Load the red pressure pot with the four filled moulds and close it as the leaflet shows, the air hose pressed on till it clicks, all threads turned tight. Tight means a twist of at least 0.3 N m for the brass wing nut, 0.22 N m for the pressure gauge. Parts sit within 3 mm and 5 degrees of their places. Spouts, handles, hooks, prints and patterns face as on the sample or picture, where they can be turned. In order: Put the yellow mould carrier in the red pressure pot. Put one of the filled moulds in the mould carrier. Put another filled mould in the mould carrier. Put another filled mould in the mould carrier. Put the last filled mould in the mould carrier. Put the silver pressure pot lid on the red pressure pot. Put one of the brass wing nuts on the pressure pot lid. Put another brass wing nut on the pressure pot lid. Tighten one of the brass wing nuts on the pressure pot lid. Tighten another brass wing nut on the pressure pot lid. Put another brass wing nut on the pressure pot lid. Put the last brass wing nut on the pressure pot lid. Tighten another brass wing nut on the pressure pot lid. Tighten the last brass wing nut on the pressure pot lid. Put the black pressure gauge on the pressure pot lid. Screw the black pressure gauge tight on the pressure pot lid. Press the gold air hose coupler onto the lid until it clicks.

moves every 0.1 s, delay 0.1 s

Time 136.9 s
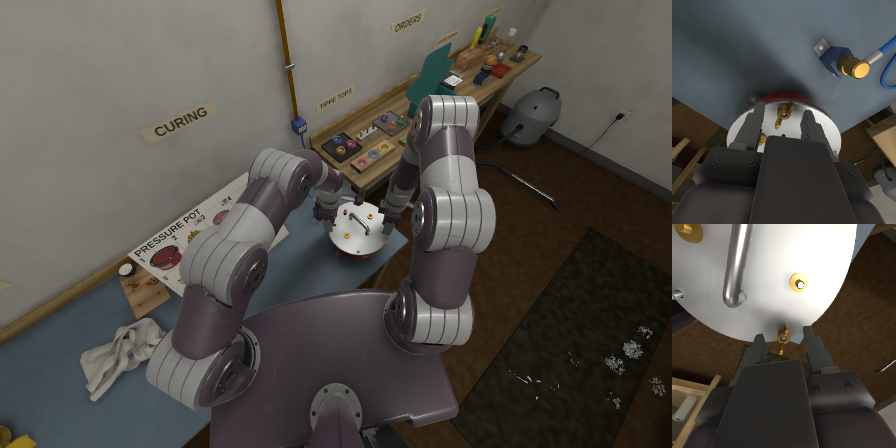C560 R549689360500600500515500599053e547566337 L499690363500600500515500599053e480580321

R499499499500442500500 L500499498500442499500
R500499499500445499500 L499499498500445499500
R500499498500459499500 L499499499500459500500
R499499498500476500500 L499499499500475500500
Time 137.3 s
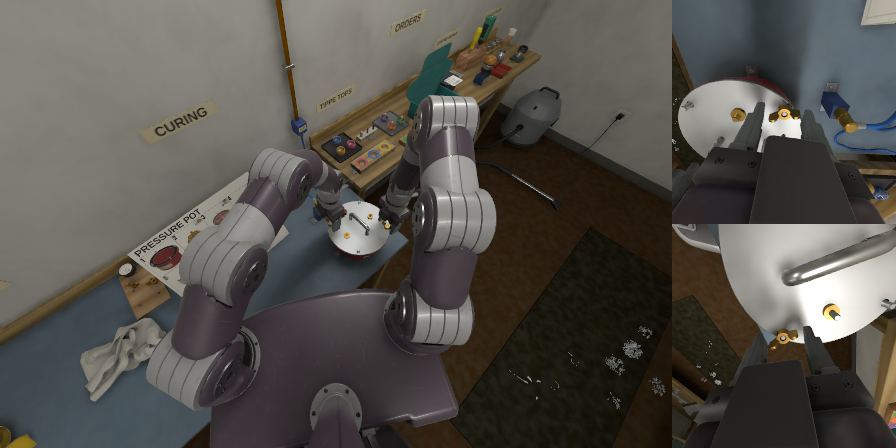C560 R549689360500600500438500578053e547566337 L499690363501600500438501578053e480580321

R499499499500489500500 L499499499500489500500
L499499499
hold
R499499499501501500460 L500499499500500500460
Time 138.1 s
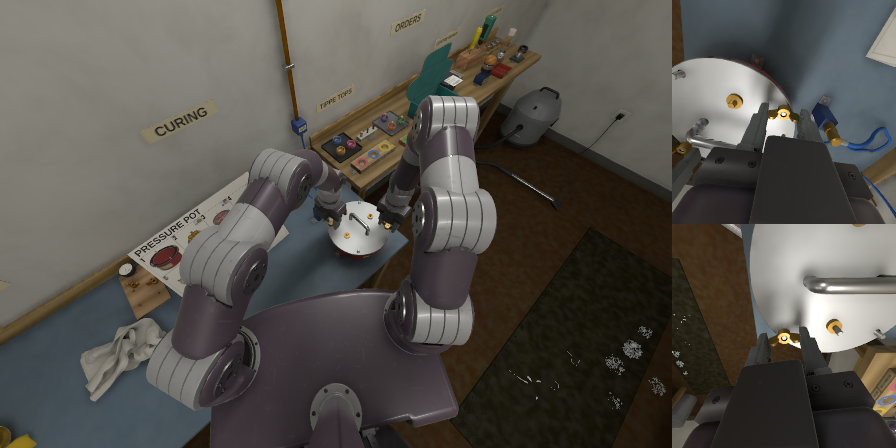C560 R549689360500600500422500562042e547566337 L499690363500600499421500562042e480580321

R499499499500523500490 L500500498501523500490
R499500499500544501500 L500500498501544500500
R499500500500555501500 L500500498501555500500
R499500500500557501500 L500500498501557500500
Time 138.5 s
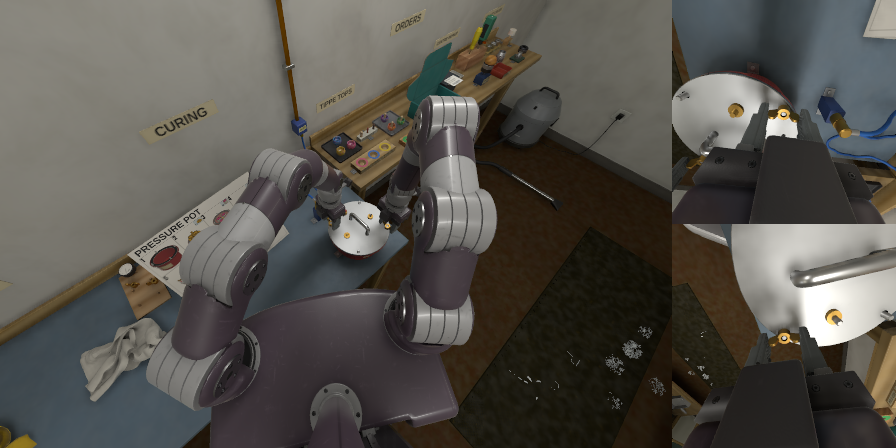C560 R549689359500600500445500583042e548566336 L499690363500600499444501583042e480580321

R499499500500557501500 L500500498501558500500
R499499500500557501500 L500500498501558500500
R499499500500558501500 L500500498501558500500
R499499500501558501500 L500500498501557500500
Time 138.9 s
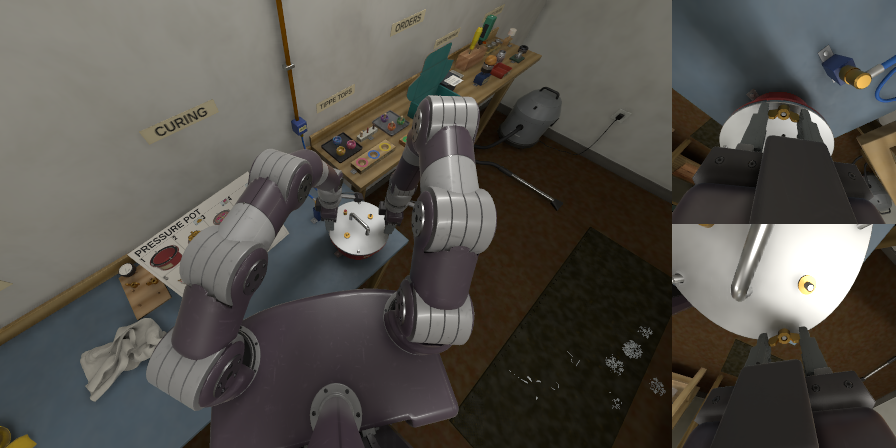C560 R549689359500600500523500597042e547566336 L499690363500600499523501597042e480581321

R499499500501558501500 L500500498501558500500
R499499500501558501500 L500500498501558500500
R499499500501557501500 L500500498501558500500
R499499500501557501500 L500500498501558500500
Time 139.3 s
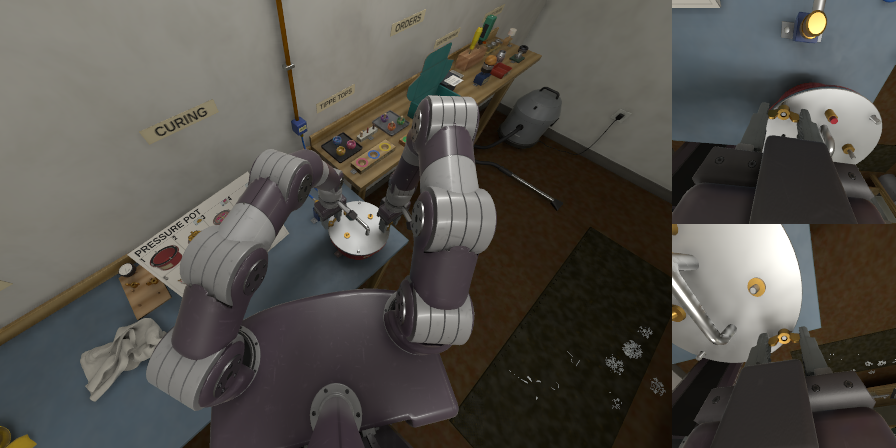C560 R549689359500600500587500549042e547566336 L499690363500600499587501550042e480581321

R499499500501557501500 L500500498501558499500
R499499500501557501500 L499499498501557499500
R499499500501557501500 L499499498501557500500
R499499500501557501500 L499499498500558500500
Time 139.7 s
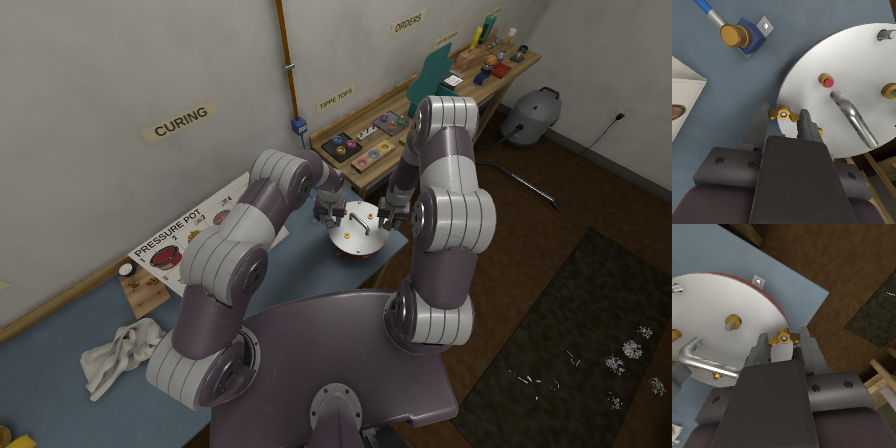C560 R549689359500600499595500470042e547566337 L499690363500600500596500471042e480581321

R499499500501557501500 L499499498500558500500
R499499500501553501500 L499499498500554500500
R499499500501537500500 L499499498500538500500
R499499500501519500510 L499499498500519500510
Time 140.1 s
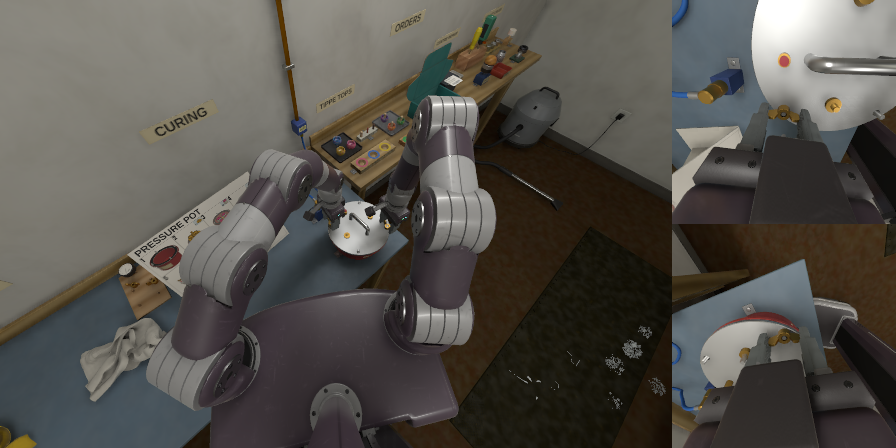C560 R549689359500600499545499411042e547566337 L499690363500600500545500411042e480581321

L499499498500507500500
hold
R499499499501500500500
R499499498501496500500 L499499499500496500500
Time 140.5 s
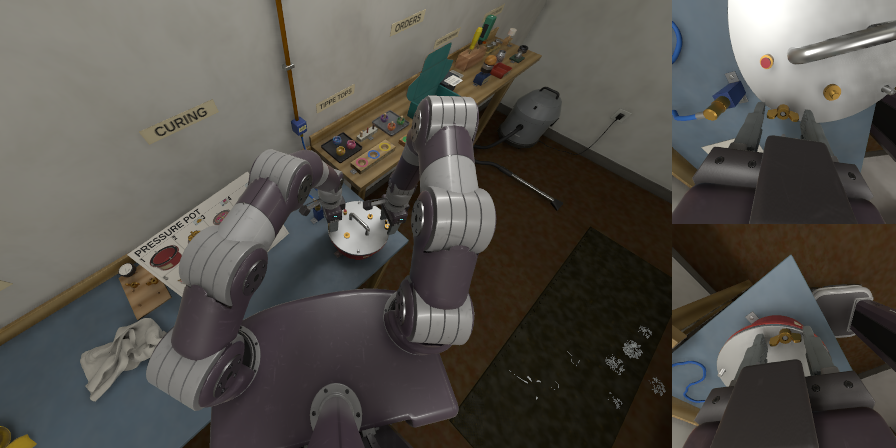C560 R549689360500600500529500404052e547566337 L499690363500600500529500404052e480581321

R500499498500478500500 L499499499500478499500
R500499499500459500500 L499499499500459499500
R499499499500449500500 L499499499500449500500
R499499499501447500500 L500499499500447500500
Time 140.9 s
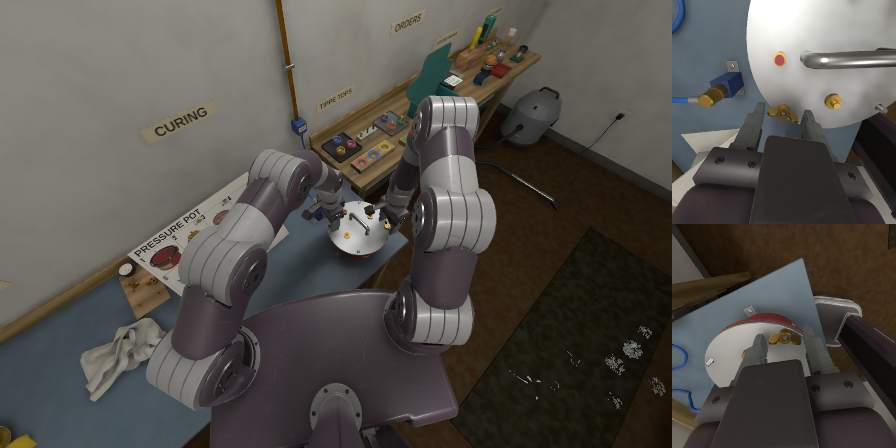C560 R549689360500600500555500417052e547566337 L499690363501600499555499417052e480580321

R499499499501447499500 L500499499500446500500
R500499499501446499500 L499499498500446500500
R499499499500446499500 L499500498500447500500
R499499499500446499500 L499499499500447499500
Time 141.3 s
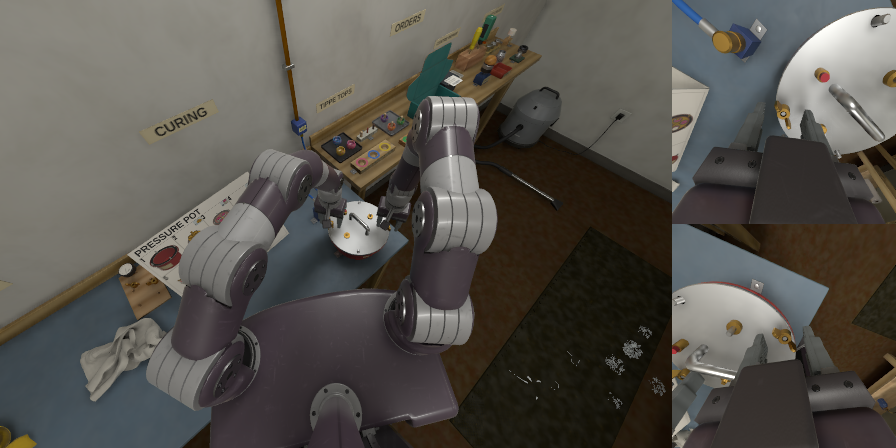C560 R549689360500600501598501479052e547566336 L499690363500600500598500479052e480581321

R499499499500447499500 L499499499500446499500
R500499499500447500500 L499499499500446500500
R500499499500447500500 L500500499500447500500
R499499498500446499500 L500499499500447500500
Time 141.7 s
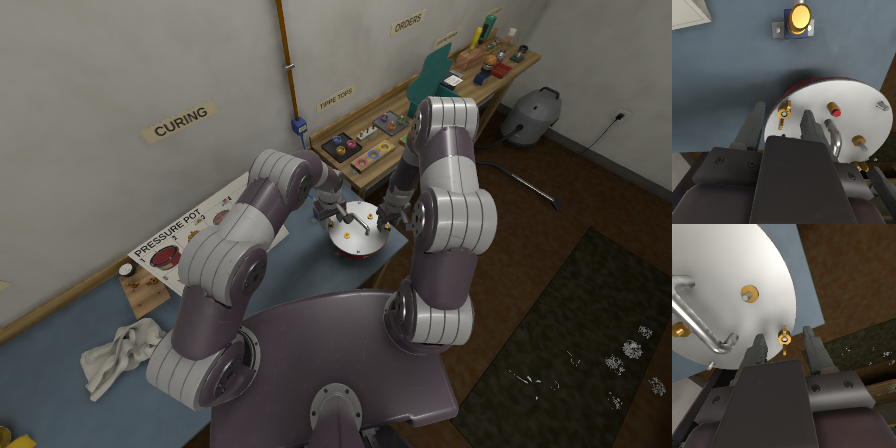C560 R549689360500600500585500553052e547567336 L499690363500600500584500553052e480581321

R499499498500446499500e499499504 L499499499500446499500e500501499
R499498499500446500500 L499499499500446499500
R499499499501447500500 L499499499500447500500
R500499499501450500500 L499500498500450500500
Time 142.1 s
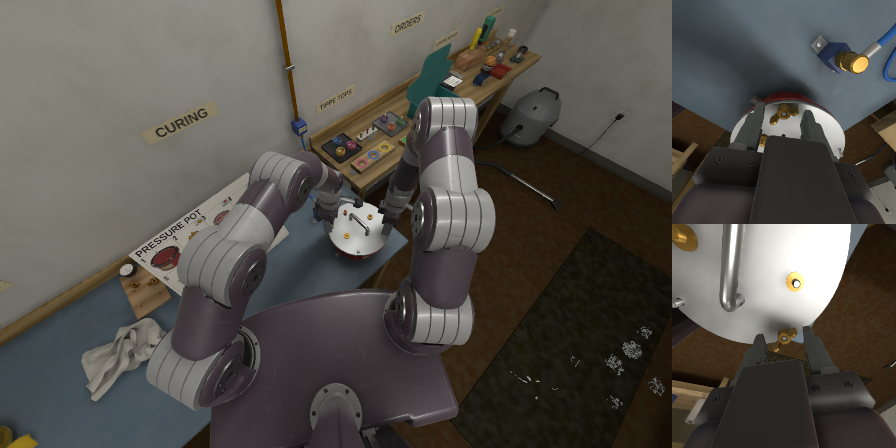C560 R549690360499600500523500597052e547567337 L499691363500600500523500597052e480582320

R500499499501466499500 L500499499500465500500
R499499499500483499500 L499499499500483500500
R499499499500494500500 L499498499500494500500
hold
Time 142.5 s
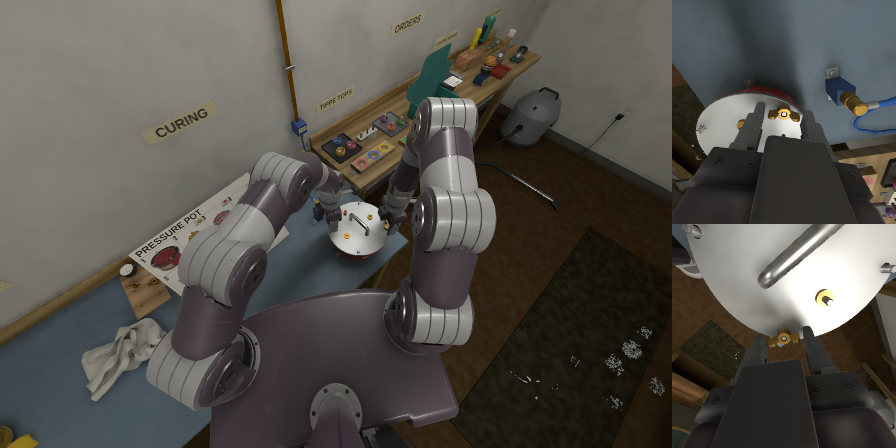C560 R549690360500600500472500596052e547567337 L499691363500600499472501596052e480582320

hold
R499499499500500500460 L500499499501501500460
R499499499500500500460 L499499499501500500460
R499498500501500500490 L499499498500500500460
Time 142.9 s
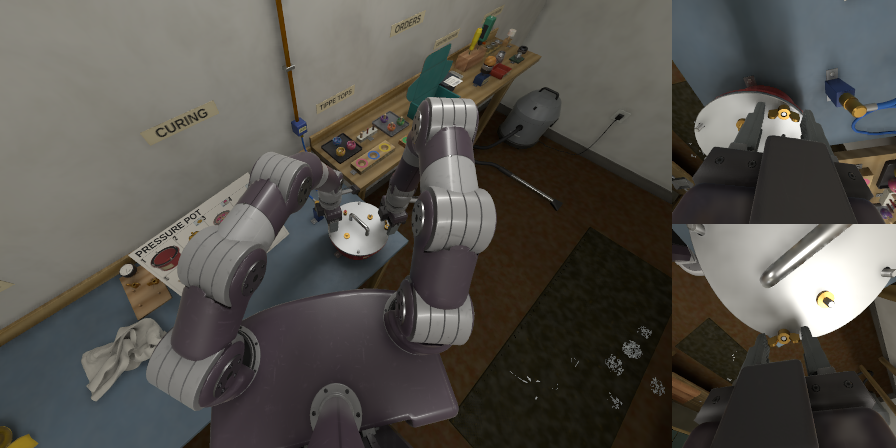C560 R549690359499600500471500596043e548567337 L499691363500600500471500596044e480582320

R499498500501500500490 L499499498500500500490
R499498500500500500490 L499499498500500500490
L499499498500500500490
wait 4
R499499500500523500500 L499500498500523500500
R499499500500546500500 L499500498500546500500
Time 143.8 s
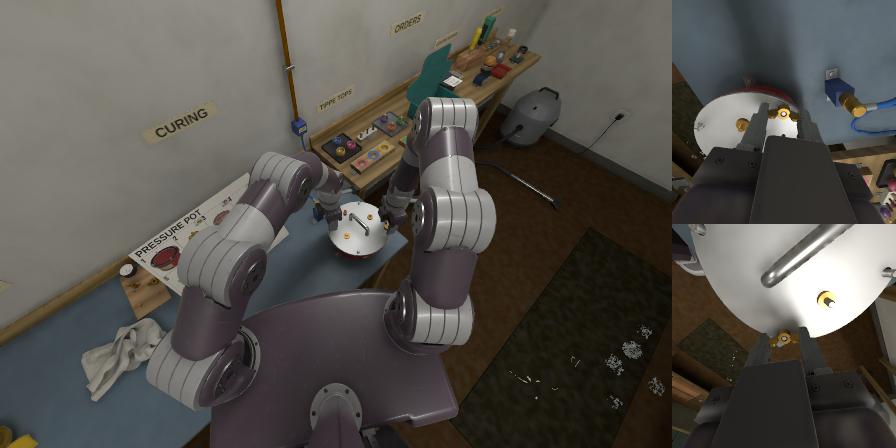C560 R549690359499600500471500596042e547567337 L499691363500600500471500596042e480582320

R499499500500557500500 L499500498500557500500
R499499500500557500500 L499500498500557500500
R499499500500557500500 L499500498500557500500
R499499500500558501500 L499500498500558500500
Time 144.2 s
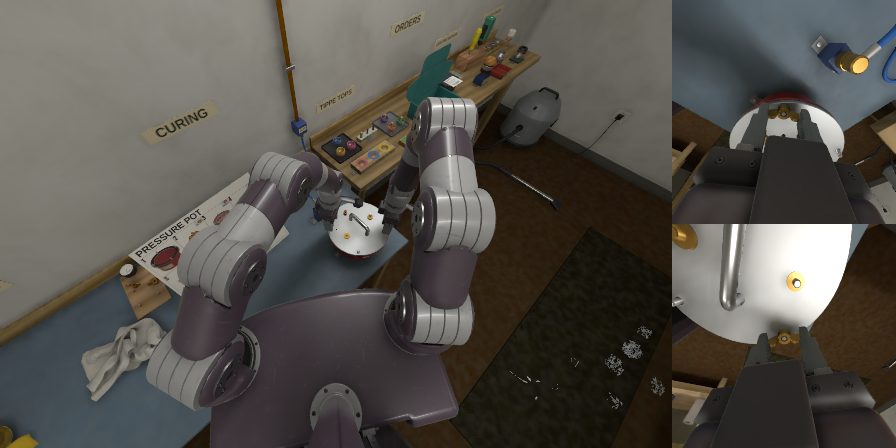C560 R549690359500600500541500591042e547567337 L499691363500600500541500591042e480582320

R499499500500558501500 L499500498501558500500
R499499500500558501500 L499500498501558500500
R499499500500557501500 L499500498501557500500
R499499500500558501500 L499500498501558500500
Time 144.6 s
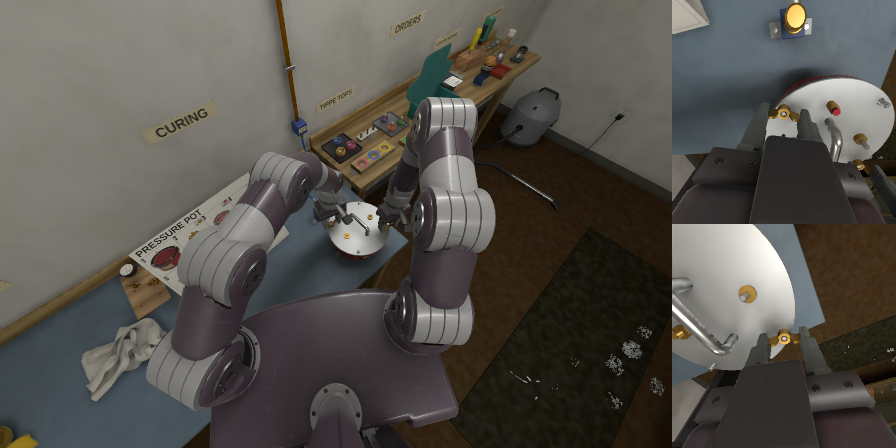C560 R549690359500600500595500532042e547567337 L499691363500600499595500533042e480582320

R499499500500557501500 L499500498501558500500
R499499500500557501500 L499500498501557500500
R499499500501558501500 L499500498501557500500
R499499500501558501500 L499500498501558500500
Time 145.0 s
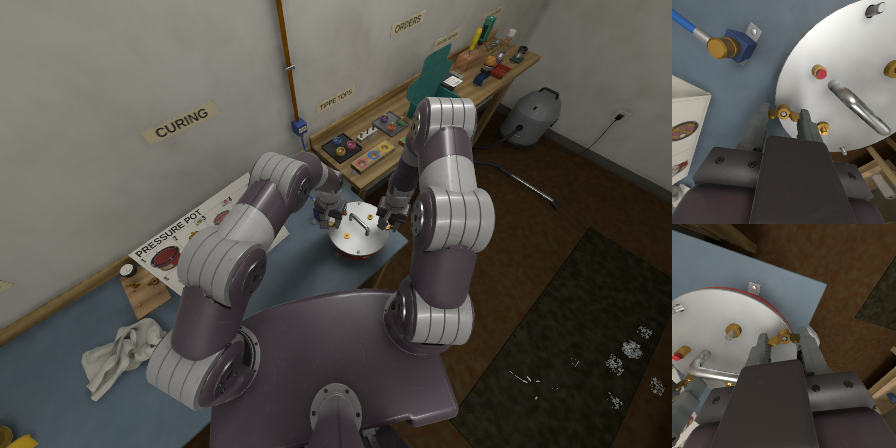C560 R549690359501600500588499453042e547567337 L499691363500600499588499453042e480582320

R499499500501558501500 L499500498501558500500
R499499500501558501500 L500500498501558500500
R499499500501557501500 L500500498501557500500
R499499500501554501500 L500500498501554500500
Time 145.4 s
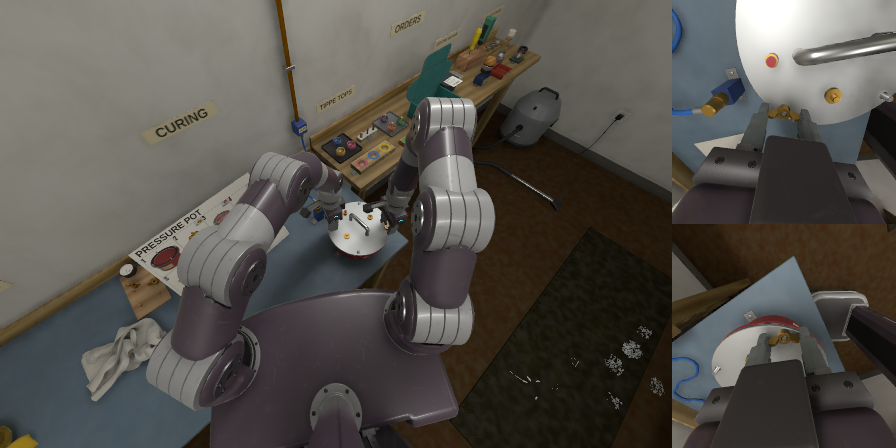C560 R549690359501600499525499403042e547567337 L499691363500600499526499403042e480582320

R499499500501538501500 L500499498501538500500
R499498500502519501510 L500499498501519500510
R499498500502507501500 L500499498501507500500
R499499498
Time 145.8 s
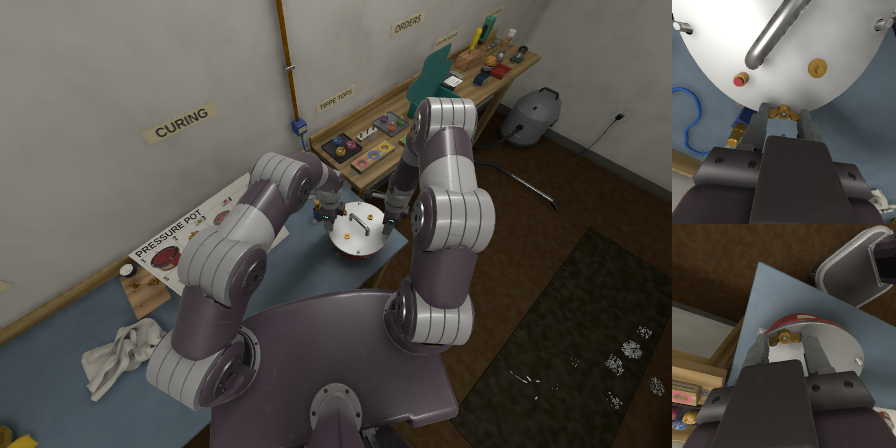C560 R549690360500600500471500404052e548567337 L499691363500600499472499404044e480582320

R499499498500500500500 L499499499
R499499499500496500500 L499499500501497500500
R499499500500478500500 L499499500500479500500
R499499499500459500500 L499499499500459499500
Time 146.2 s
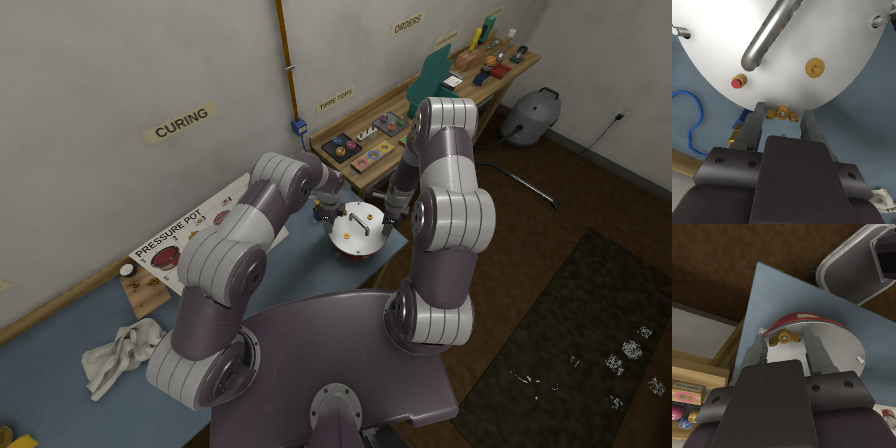C560 R549690360500600500471500404052e547567337 L499691363500600500471500404052e480582320

R499499499500449499500 L499499499500449499500
R499499499501447499500 L499499499500447500500
R499499498501447500500 L499499499500446500500
R500499498500446500500 L500499499500446500500
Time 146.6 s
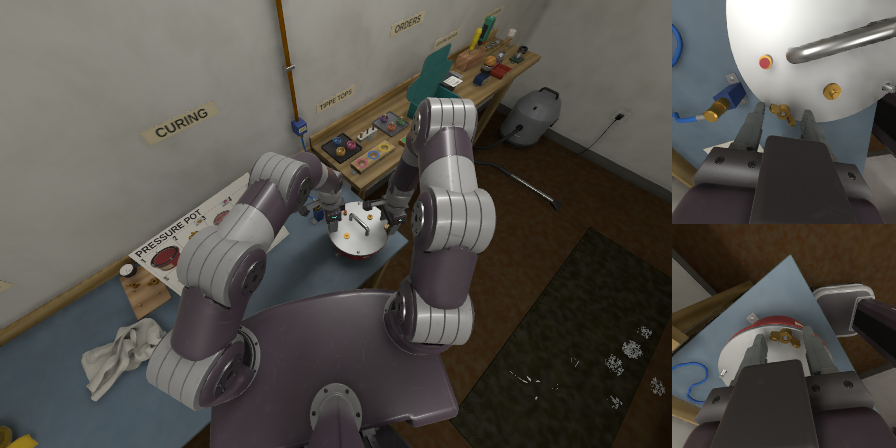C560 R549690360500600501536501407052e547567337 L499691363500600500536500407052e480582320

R500499499500446499500 L500499499500447500500
R499499499500447499500 L499499499500447499500
R499499499500447499500 L499499498500447499500
R499499498500446500500 L499499498500446499500
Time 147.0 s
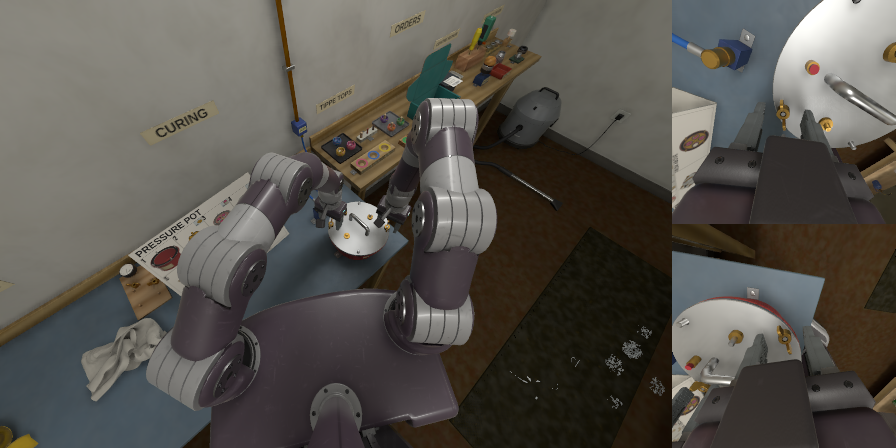C560 R549690360500600501591501458052e547567337 L499691363500600500591500458052e480582320

R499499498500447500500 L500499499500446500500
R500499499500447499500 L499499499500447500500
R500499499501446499500 L499499499500447500500
R499499499501446500500 L499499499500446499500
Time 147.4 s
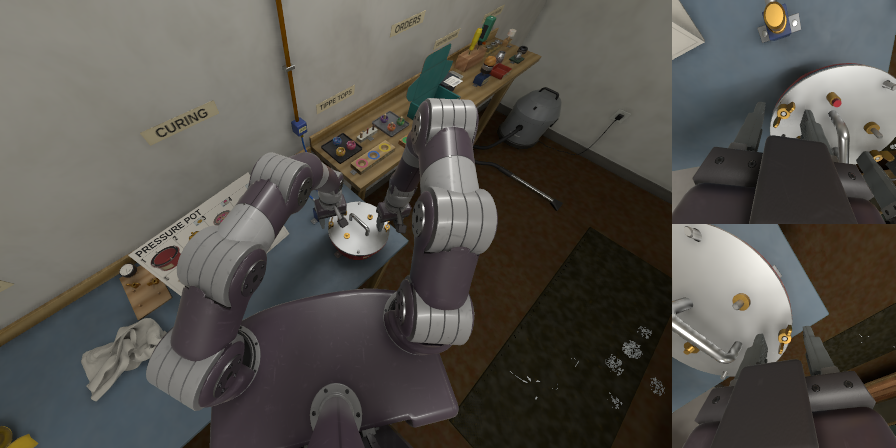C560 R549690360500600500594500533052e547567337 L499691363500600500594500534052e480582320

R499499499500447500500 L500499499500446499500
R499499499500450499500 L499499499500450499500
R499499499500465499500 L499499499500466500500
R499499499500482500500 L499499499500482500500
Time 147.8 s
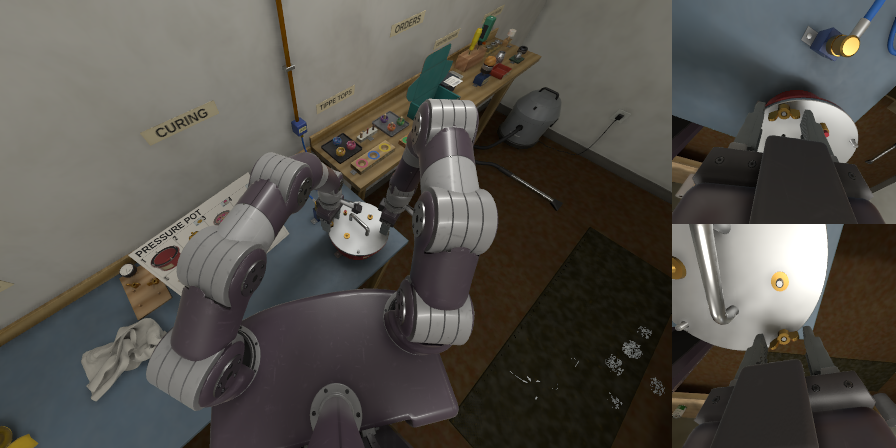C560 R549690360499600500545500589052e547568336 L499691363500600500545500589052e480582320

hold
hold
hold
R500499499501500500460 L499499499500500500460
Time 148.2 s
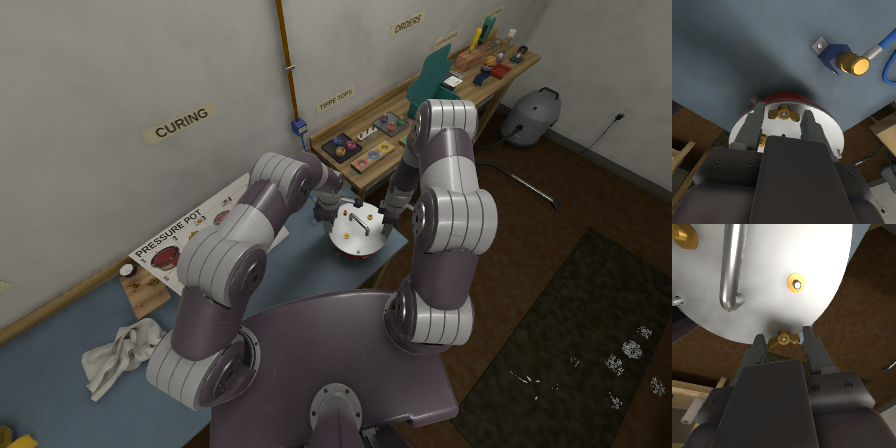C560 R549690360499600500530500595052e547568336 L499691363500600500530500595052e480582320

R499499499501500500460 L499499499500500500460
R499499500500500499460 L499499498500500500460
R499499500500500499490 L499499498500500500490
R499499500501512500490 L499500498500512500490
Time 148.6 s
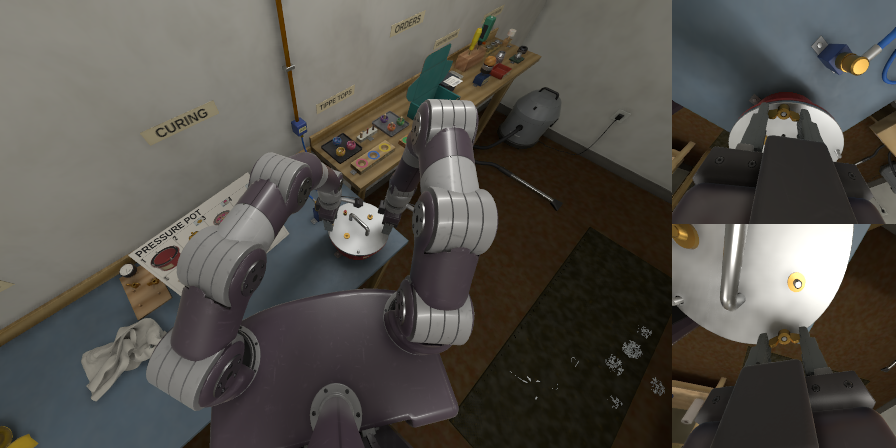C560 R549690359499600500530500595042e547568336 L499691363500600500530500595042e480582320

R499499500501534500490 L499500498500534500490
R499499500500551500500 L499500498500551500500
R499499499500557500500 L499500498500556500500
R499499499500557500500 L499500498500557500500
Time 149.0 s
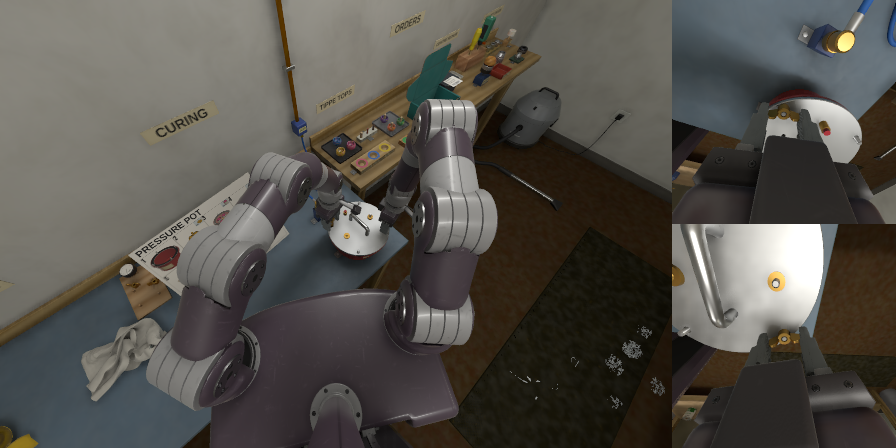C560 R549691360500600500566500575042e547568336 L499691363500600500566500575042e480582320

R499499499500557501500 L499500498501557500500
R499499499500557501500 L499500498501557500500
R499499499500557501500 L499500498501557500500
R499499499500557501500 L499500498501557500500
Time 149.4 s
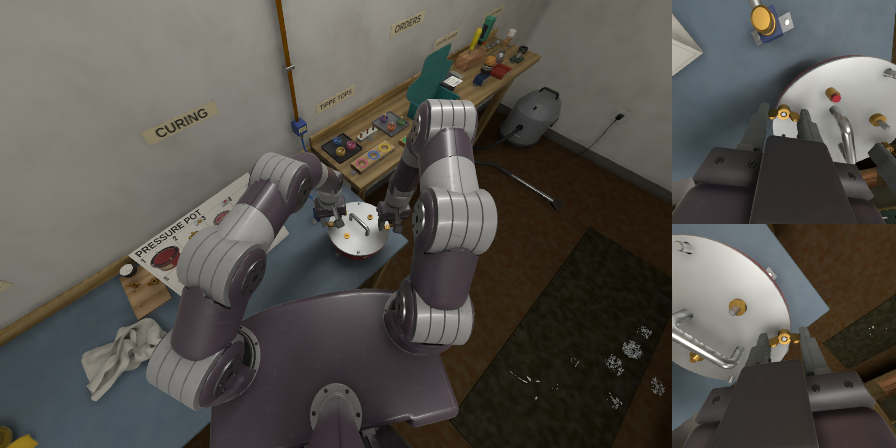C560 R549691359500600500600500503042e547568336 L499691363500600499600500503042e480582320

R499499499500557501500 L499500498501557500500
R499499499500557501500 L499500498501557500500
R499499499501558501500 L499500498501557500500
R499499499501557501500 L499500498501557500500
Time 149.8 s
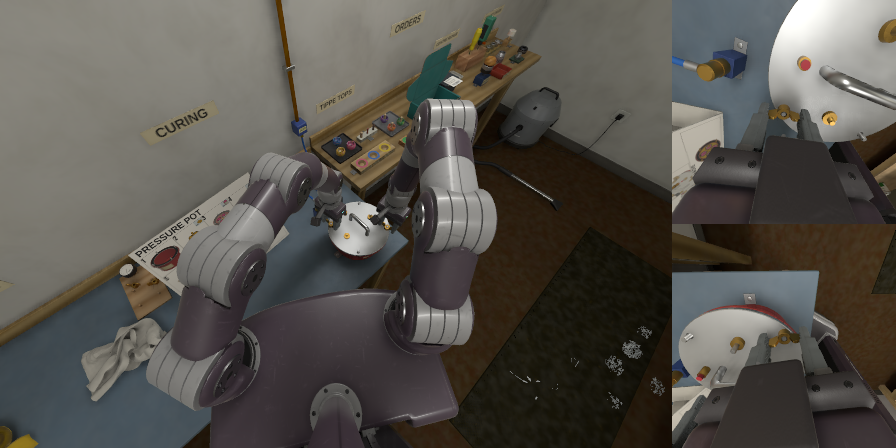C560 R549691359500600500570500429042e547568336 L499691363500600499570499429042e480582320

R498499500501557501500 L499500498501557500500
R498499500501557501500 L499500498501557500500
R498499500501557501500 L499500498501557500500
R498499500501557501500 L499499498501557500500
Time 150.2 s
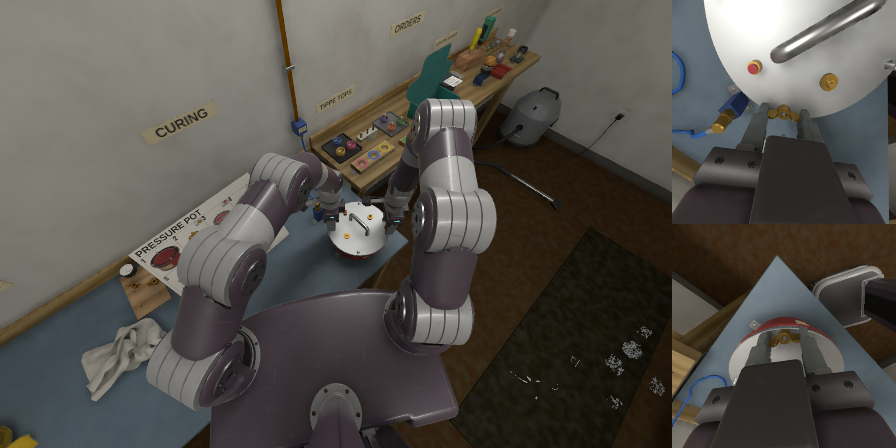C560 R549691359500600500496500400042e547568337 L499691363500600499496499400042e479582320

R498499500501557501500 L499499498501557500500
R499499500501546501500 L500499498501546500500
R499499500501527501500 L500499498501527499500
R499499500501513500500 L499499498501512499500
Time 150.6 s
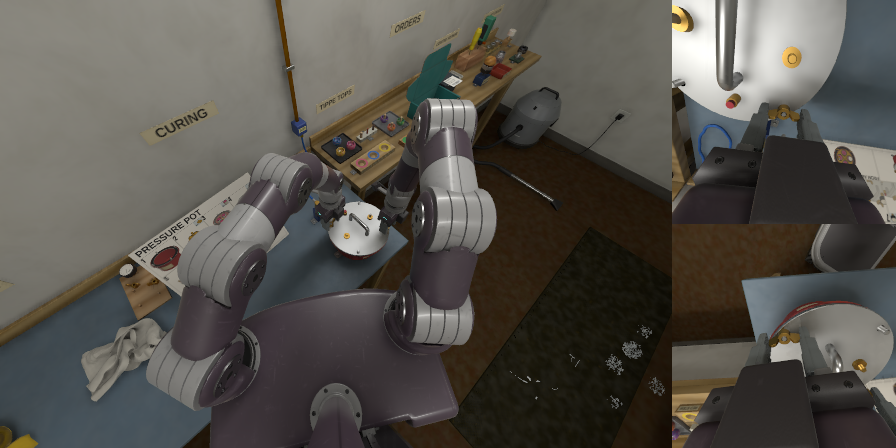C560 R549691359500600500428500430042e547568337 L499691363499600499428499430042e480583320

hold
L499499498501503499500
hold
hold
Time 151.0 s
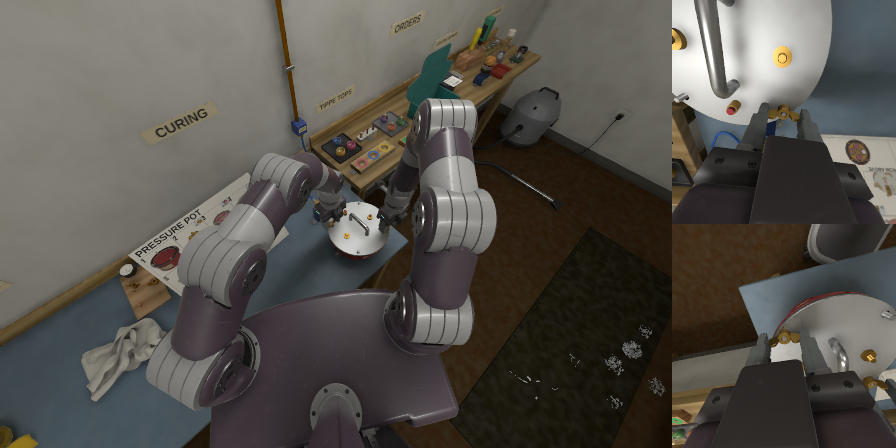C560 R549691359500600500422500438042e547568337 L499691363500600499422499437042e480582320

R499499500501501500510 L499499498501502499510
hold
L500499499
R499499499 L500499500500500500500
